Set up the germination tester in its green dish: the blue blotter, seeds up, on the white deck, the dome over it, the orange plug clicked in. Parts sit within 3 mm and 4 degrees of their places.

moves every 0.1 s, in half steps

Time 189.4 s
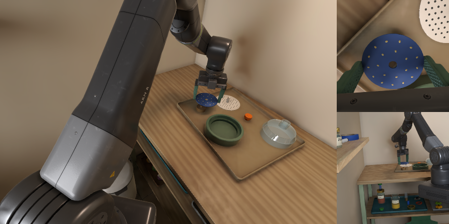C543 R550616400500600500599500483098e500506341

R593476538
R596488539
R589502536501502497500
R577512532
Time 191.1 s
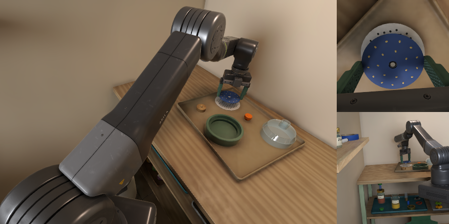C543 R580623412500600500598500482098e517533350

R499522498
R497522499
R497520499
R496518498
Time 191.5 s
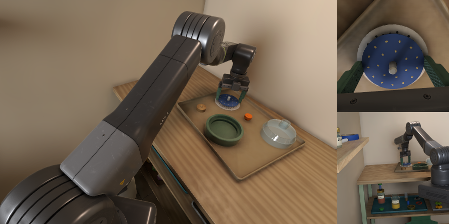C543 R580628412500600500598500482098e517535351

R499512498
R499506498500500500512
R499502498
hold
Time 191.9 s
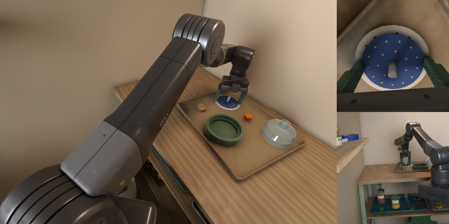C543 R580630412500600500598500482098e518536352

hold
hold
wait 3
R497490499
R497482499500500500460
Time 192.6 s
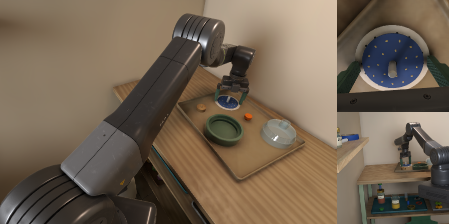C543 R580629412500600500598500482110e518536352

R496482498500500500460
R498488497500500500460
hold
R499496498500500500460
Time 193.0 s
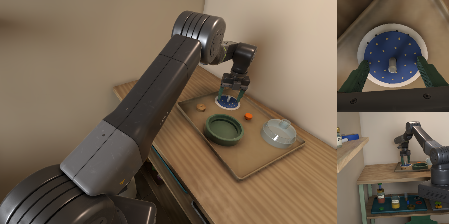C543 R580627412500600500598500482070e517535351

R497498499500500500460
R497498499502500499460
R497498499502500499478
hold
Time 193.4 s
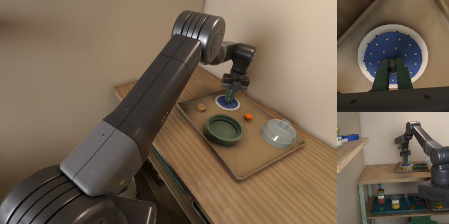C543 R580627412500600500598500482011e517535351

hold
hold
R498484497
R496472490
R487458468
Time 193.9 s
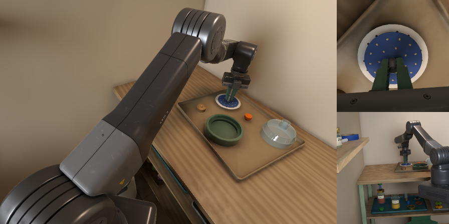C543 R580624411500600500598500482011e517532350

R475452442
R468452421
R465462411
R463470408498500501500
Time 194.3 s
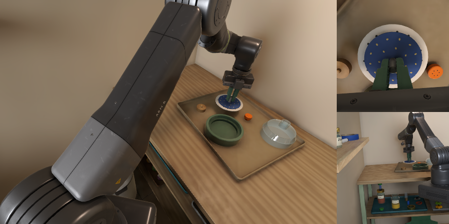C543 R574615396500600501598500482011e512514340

R462474403
R462480403
R460486404
R465496411
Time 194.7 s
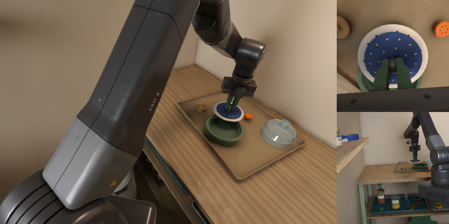C543 R566611375500600501598500482011e507498328

R470504422
R476512444
R485516465
R491514482
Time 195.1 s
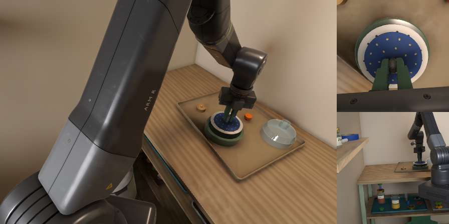C543 R561614363500600500598500482011e505493322

R496508493
R499502498
hold
hold
hold
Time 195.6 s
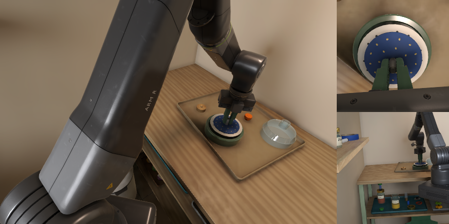C543 R561615362500600500598500482011e505494322

R497504499
R497512502
R496516500
R497516499
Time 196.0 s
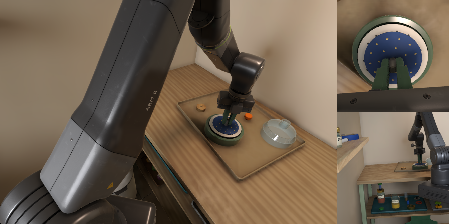C543 R561618362500600500598500482011e506495323

R498516497
R499514498
R497508499
R497504499500500500540
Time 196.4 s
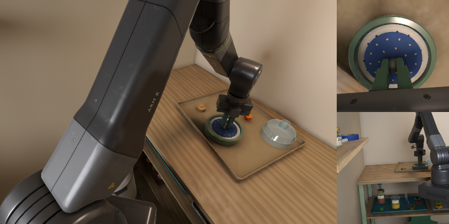C543 R561621362500600500598500482011e507496325

R496500498500500500540
R499498498500500500540
R499498498500500500540
R499498498500500500535
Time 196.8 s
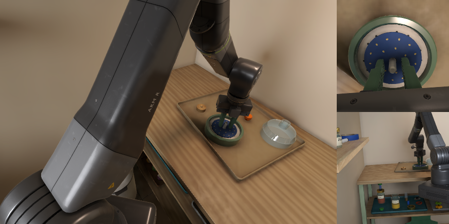C543 R561621362500600500598500482038e508497325

hold
hold
hold
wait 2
R497486499
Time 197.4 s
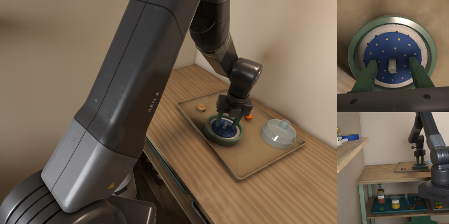C543 R561621362500600500598500482052e508497325

R503470498
R526450496
R551438494
R574442493
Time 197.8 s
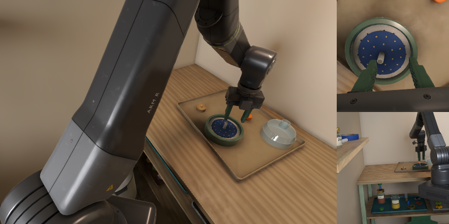C543 R569610361500600500598500482052e508494321

R590452493
R601464491
R602472489
R602480489
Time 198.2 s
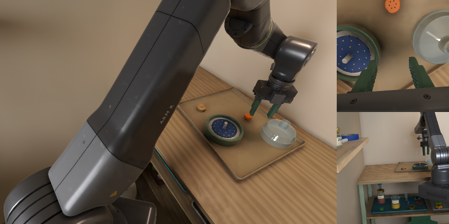C543 R591603360499600500598501482052e518500320

R602486489
R596496491
R586504493
R565512494
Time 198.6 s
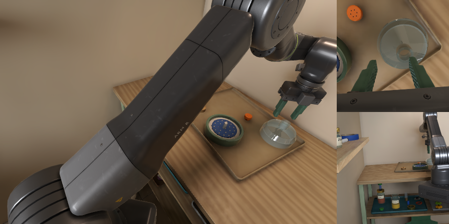C543 R611603359499600500598501482052e531513321

R542518495
R518514495
R503508498
hold
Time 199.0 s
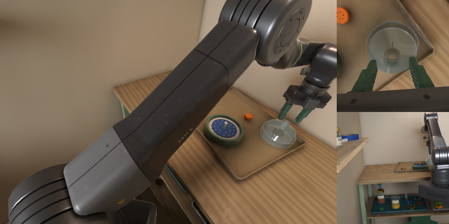C543 R615606358499600500598501482052e535519322

R497500499
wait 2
R497506499
R496514498
R496522498
